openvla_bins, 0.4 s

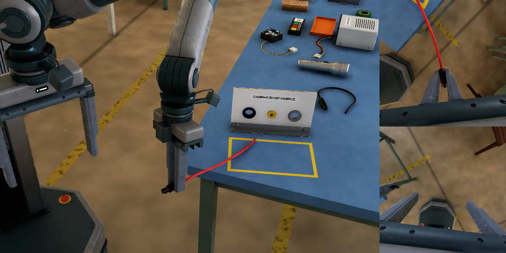R -225 58 761, -1 81 59, -83 32 -46, 128. L -30 128 1048, -2 89 45, 56 39 -74, 17. Camera 770, 1 -81 -59

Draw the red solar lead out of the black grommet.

128 128 128 128 128 128 255 138 109 156 138 173 160 0
